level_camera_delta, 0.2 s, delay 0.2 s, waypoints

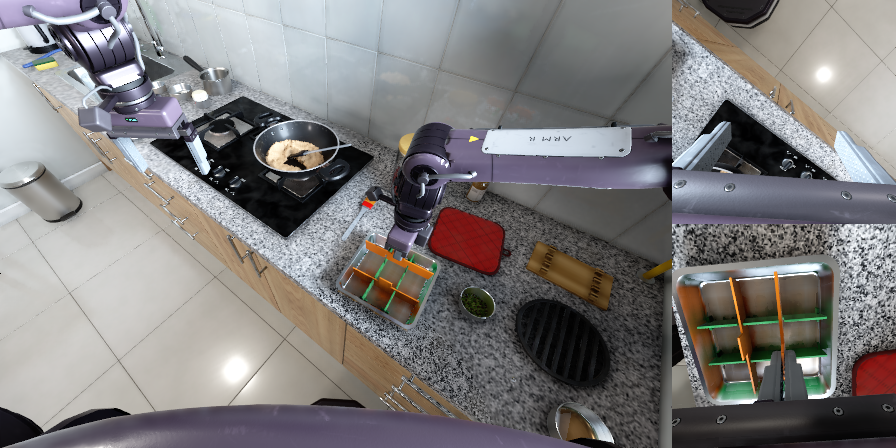R 146 537 335, 0 100 -1, 53 0 85, 2. L -305 332 399, 0 100 0, -100 0 5, 110. Base. Camera 633, 0 79 62, 100 0 0

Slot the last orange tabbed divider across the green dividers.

R499526502500501500498 L500500500500500500500 B500500500
